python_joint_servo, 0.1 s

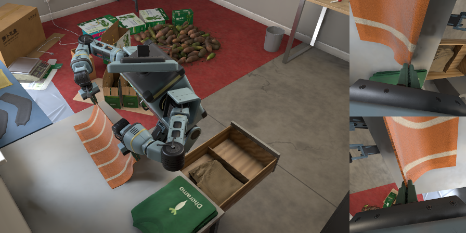R joints 130 66 -106 135 104 -88 -22, 319 -269 319, -22 1 -98, 98 -1 -22, 3. L joints 127 57 -101 135 103 -99 -15, 315 265 331, -22 20 -95, -97 2 23, 3. Torso joints 415. Base. Camera 741 1213 1558, -42 -61 -68, -83 55 2
right.servo_j([2.268, 1.143, -1.848, 2.348, 1.815, -1.538, -0.384])
right.gripper.move(0.003)
left.servo_j([2.224, 0.992, -1.769, 2.359, 1.802, -1.724, -0.257])
left.gripper.move(0.003)
torso.move(0.415)
base.move(0.000, 0.000, 0.000)

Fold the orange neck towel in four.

right.servo_j([2.285, 1.158, -1.907, 2.390, 1.793, -1.507, -0.366])
right.gripper.move(0.001)
left.servo_j([2.204, 0.974, -1.795, 2.403, 1.775, -1.729, -0.200])
left.gripper.move(0.000)
torso.move(0.412)
